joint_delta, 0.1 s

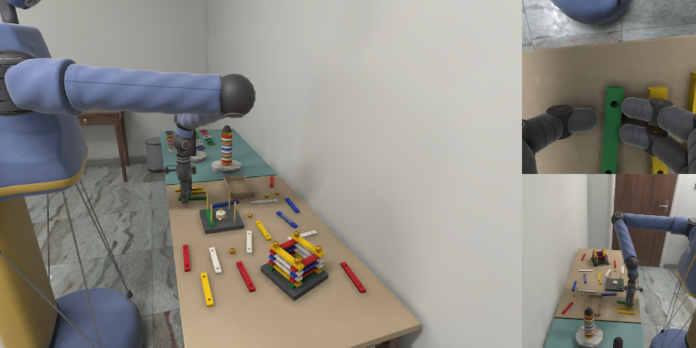R joints 91 18 -114 122 -69 -11 114, 530 11 8, 0 0 -100, 22 98 0, 23, tips 0 -23 159, 15 22 160, -15 22 160. Torso joints 682. Base. Camera 355 -1170 644, 38 84 -40, 92 -39 5

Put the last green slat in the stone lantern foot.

R495504496501503492496499t500500500i500500500m500499500 B500500500
